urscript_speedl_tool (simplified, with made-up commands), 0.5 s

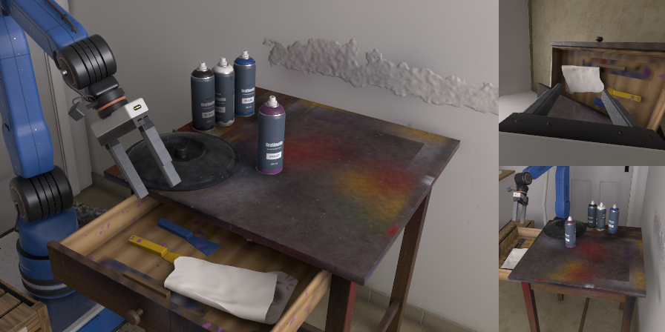R -172 587 925, 48 82 -31, -68 57 46, 100. Camera 1481, 1 50 86, 100 -2 0

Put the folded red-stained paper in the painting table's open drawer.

halt
